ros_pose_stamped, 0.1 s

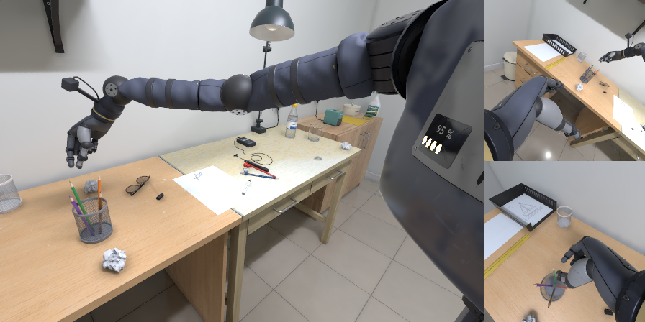R 748 -362 206, 6 52 -85, 87 -44 -21, 10, tips 15 29 124, 15 64 126, 6 44 74, -10 40 66, -21 39 60. L 367 56 221, 3 -88 -48, -100 -7 7, 96, tips 15 12 123, 21 -106 124, 4 -106 125, -13 -107 122, -28 -104 102. Camera 319 191 506, -1 -90 -43, -100 -2 6
right_pose: {position: {x: 0.7476, y: -0.3623, z: 0.2061}, orientation: {x: -0.834, y: -0.481, z: -0.162, w: 0.218}}
right_gripper: {position: 0.0100}
right_thumb: {thumb_x: 0.0149, thumb_y: 0.0291, thumb_z: 0.1241}
right_index: {index_x: 0.0154, index_y: 0.0645, index_z: 0.1256}
right_middle: {middle_x: 0.0061, middle_y: 0.0436, middle_z: 0.0742}
right_ring: {ring_x: -0.0101, ring_y: 0.0402, ring_z: 0.0664}
right_little: {little_x: -0.0214, little_y: 0.0390, little_z: 0.0600}
left_pose: {position: {x: 0.3668, y: 0.0556, z: 0.2210}, orientation: {x: 0.641, y: -0.573, z: 0.353, w: 0.370}}
left_gripper: {position: 0.0960}
left_thumb: {thumb_x: 0.0150, thumb_y: 0.0120, thumb_z: 0.1231}
left_index: {index_x: 0.0211, index_y: -0.1056, index_z: 0.1242}
left_middle: {middle_x: 0.0039, middle_y: -0.1062, middle_z: 0.1253}
left_ring: {ring_x: -0.0126, ring_y: -0.1069, ring_z: 0.1215}
left_little: {little_x: -0.0281, little_y: -0.1044, little_z: 0.1022}

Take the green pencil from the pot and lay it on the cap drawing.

right_pose: {position: {x: 0.7549, y: -0.3601, z: 0.2008}, orientation: {x: -0.835, y: -0.481, z: -0.158, w: 0.217}}
right_thumb: {thumb_x: 0.0148, thumb_y: 0.0289, thumb_z: 0.1241}
right_index: {index_x: 0.0145, index_y: 0.0645, index_z: 0.1251}
right_middle: {middle_x: 0.0060, middle_y: 0.0435, middle_z: 0.0742}
right_ring: {ring_x: -0.0101, ring_y: 0.0402, ring_z: 0.0666}
right_little: {little_x: -0.0208, little_y: 0.0386, little_z: 0.0595}
left_pose: {position: {x: 0.3659, y: 0.0550, z: 0.2215}, orientation: {x: 0.640, y: -0.573, z: 0.353, w: 0.370}}
